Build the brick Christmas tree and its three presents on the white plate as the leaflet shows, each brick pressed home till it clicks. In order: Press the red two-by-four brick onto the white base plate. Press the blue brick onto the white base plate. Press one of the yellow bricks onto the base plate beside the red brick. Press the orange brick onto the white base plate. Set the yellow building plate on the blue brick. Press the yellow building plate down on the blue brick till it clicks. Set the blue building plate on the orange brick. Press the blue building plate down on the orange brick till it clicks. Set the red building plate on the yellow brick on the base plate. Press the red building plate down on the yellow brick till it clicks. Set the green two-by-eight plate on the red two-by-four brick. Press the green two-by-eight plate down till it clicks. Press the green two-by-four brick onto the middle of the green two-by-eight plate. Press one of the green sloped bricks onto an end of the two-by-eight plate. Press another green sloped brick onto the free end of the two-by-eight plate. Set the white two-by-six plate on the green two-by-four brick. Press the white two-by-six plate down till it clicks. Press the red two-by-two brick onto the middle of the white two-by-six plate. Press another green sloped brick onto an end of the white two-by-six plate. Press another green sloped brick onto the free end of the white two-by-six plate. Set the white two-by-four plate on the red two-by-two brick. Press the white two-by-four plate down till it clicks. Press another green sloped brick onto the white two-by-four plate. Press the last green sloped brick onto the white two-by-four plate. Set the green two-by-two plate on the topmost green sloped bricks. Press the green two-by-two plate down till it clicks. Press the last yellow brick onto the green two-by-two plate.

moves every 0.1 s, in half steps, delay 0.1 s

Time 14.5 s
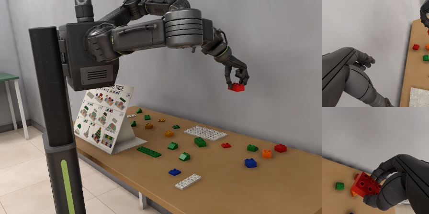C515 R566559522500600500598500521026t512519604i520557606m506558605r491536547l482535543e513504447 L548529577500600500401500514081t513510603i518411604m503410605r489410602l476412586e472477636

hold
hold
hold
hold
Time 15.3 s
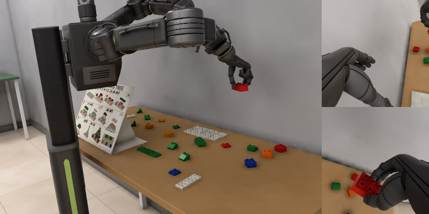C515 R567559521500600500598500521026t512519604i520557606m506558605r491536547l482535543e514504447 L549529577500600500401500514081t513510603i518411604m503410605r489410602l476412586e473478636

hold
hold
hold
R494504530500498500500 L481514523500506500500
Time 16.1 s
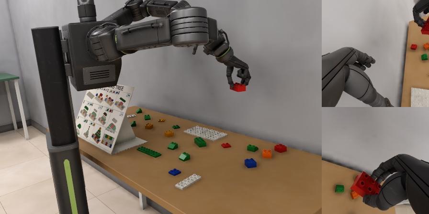C515 R566561530500600500597500523026t513519604i519557605m505557605r491536547l482535543e521504456 L543534583500600500403500524081t513510603i518411604m503410605r489410602l476412586e467483647

R466560650500478500500e563512624 L406592599500576500500e408584605
R462568650500474500500e555522625 L405590593500580500500
R460574648502472498500e547534631 L405588585500582500500
R458582644502472498500e537544628 L405586581500582500500
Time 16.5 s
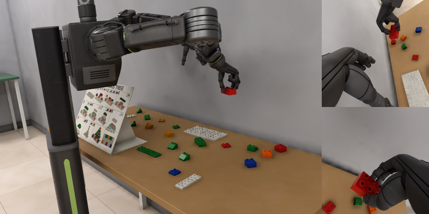C515 R561571553500600499594501535026t513519604i519557605m505557605r491536547l482535543e530506475 L530548599500600500420500560081t513510603i518411604m503410605r489410602l476412586e453496662

R456588640502470500500 L403586579500582502500
R455598634502470500500 L400588575500584502500
R455606626502470500500 L396588572498584502500
R456616616502472500500e496578616 L392592568498584502500
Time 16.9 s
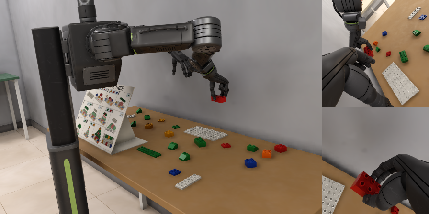C515 R555585575500600499587501549026t513519604i519557605m505557605r491536547l482535543e533515495 L515562611500600501453500588081t513510603i518411604m503410605r489410602l476412586e441508669

R458624604502474498500e486580611 L386594566498582502500
R463630586502478498500 L380600561500582502500
R470630568502482498500 L377606555500580502500
R477618545502486498500 L377614545500576500500e464536504
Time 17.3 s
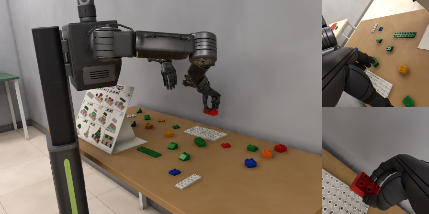C515 R549604591500600499580501560026t513519604i519557605m505557605r491536547l482535543e531527511 L498577622501600500494500600081t513510603i518411604m503410605r489410602l476412586e431516671

R485600525t501525492i499484495 L382624535500570502500e470534502
R493566510 L394632524500562502500e490538497
R498536502 L413638513502552502500
R500514498 L440628505502536502500
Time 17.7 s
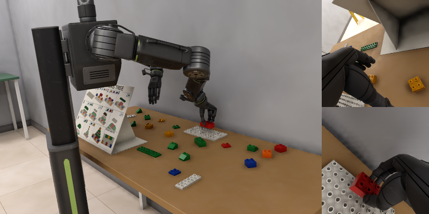C515 R547619596500600499577500564026t513518604i520556605m505557605r491536547l482535543e527536516 L480596628500600499531500595081t513510603i518411604m503410605r489410602l476412586e428522671

R500504496502500500500 L462608500502522500500
L480572499
hold
R498498498
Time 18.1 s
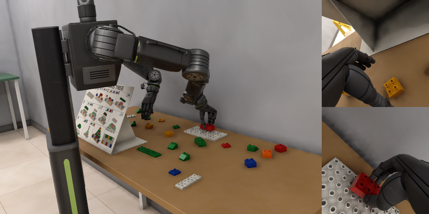C515 R547620596500600500577500564026t512518604i520556605m505557605r491536547l482535543e527537516 L474612628500600500542500591081t513510603i518411604m503410605r489410602l476412586e430527670

hold
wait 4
R500498496 L500498496
R500500494 L500498494
hold
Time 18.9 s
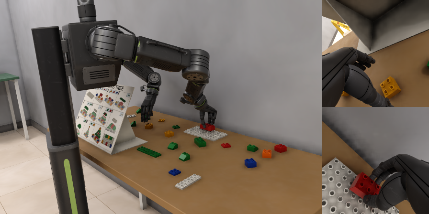C515 R547620596500600500577500564026t512518604i520556605m505557605r491536547l482535543e527537516 L474613628500600500543500590081t513510603i518411604m503410605r489410602l476412586e430528670

hold
hold
L500498498
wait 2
R504498498496508494500t503526492
R506498496495514490500
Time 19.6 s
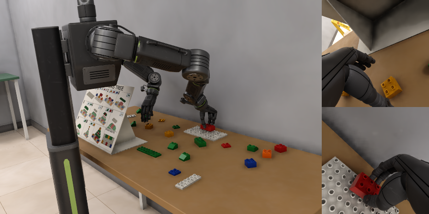C515 R547620596500600500577500564026t512518604i520556605m505557605r491536547l482535543e527537516 L474613628500600500543500590081t513510603i518411604m503410605r489410602l476412586e431528670

R506498498495514490500
hold
R504502498
R504504496
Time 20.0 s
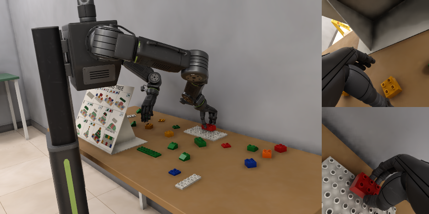C515 R548620596505600497581498559026t512518604i520556605m505557605r491536547l482535543e526538518 L474613628500600500543500590081t513510603i518411604m503410605r489410602l476412586e431528670

R504506496
R504506496
R502506498
R500504498
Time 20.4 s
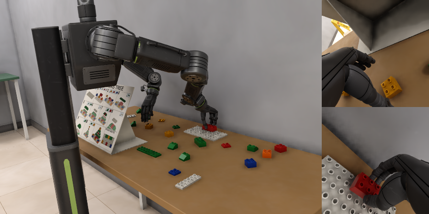C515 R549621595505600497581498558026t512518604i520556605m505557605r491536547l482535543e526538518 L475613628500600500543500590081t513510603i518411604m503410605r489410602l476412586e431528670

R498504498
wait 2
R498498498
R498494498
R494492498500502498500t504526492
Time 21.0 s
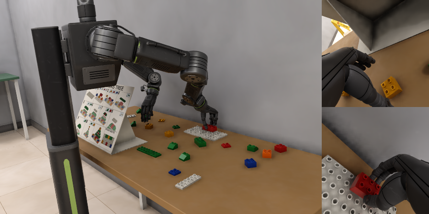C515 R549621595505600497581498558026t512518604i520556605m505557605r491536547l482535543e526539518 L474613628500600500543500590081t513510603i518411604m503410605r489410602l476412586e431528670

R492492498500502496500e502492506
R494496496e500496504
R498500496
R502504496
